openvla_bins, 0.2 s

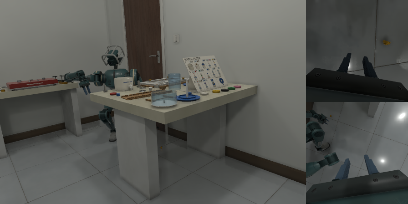R -655 -91 2160, 34 93 12, -31 23 -92, 44. L -1 444 2485, 10 99 12, 34 7 -94, 36. Base. Camera 1055, -6 -97 -22

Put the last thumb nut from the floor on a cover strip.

128 134 129 128 128 128 101 128 134 129 128 128 128 84 128 128 128
